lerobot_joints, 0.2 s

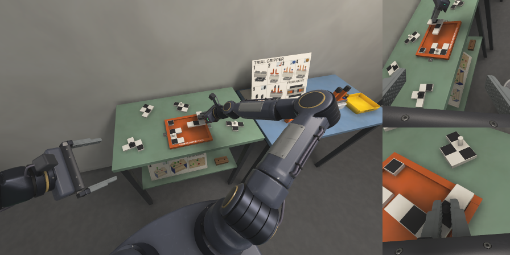R joints 59 49 43 99 -16 9 123, 579 -326 872, 67 35 -66, 46 -89 0, 11. L joints -4 -15 -5 131 39 48 56, 334 114 1115, 36 -72 -59, -90 -9 -43, 110. Torso joints 520. Camera 41 -31 1527, 57 -25 -78, -40 -92 0
{"right_j1.pos": 58.9, "right_j2.pos": 48.7, "right_j3.pos": 42.9, "right_j4.pos": 98.8, "right_j5.pos": -15.6, "right_j6.pos": 8.5, "right_j7.pos": 122.7, "right_grip.pos": 10, "left_j1.pos": -3.8, "left_j2.pos": -15.3, "left_j3.pos": -5.3, "left_j4.pos": 130.8, "left_j5.pos": 38.5, "left_j6.pos": 48.4, "left_j7.pos": 56.2, "left_grip.pos": 100, "t1.pos": 519.7}

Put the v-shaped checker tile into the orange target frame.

{"right_j1.pos": 60.3, "right_j2.pos": 51.9, "right_j3.pos": 44.1, "right_j4.pos": 98.0, "right_j5.pos": -16.6, "right_j6.pos": 9.0, "right_j7.pos": 120.0, "right_grip.pos": 0, "left_j1.pos": -3.8, "left_j2.pos": -15.3, "left_j3.pos": -5.3, "left_j4.pos": 130.8, "left_j5.pos": 38.5, "left_j6.pos": 48.4, "left_j7.pos": 56.2, "left_grip.pos": 100, "t1.pos": 519.8}
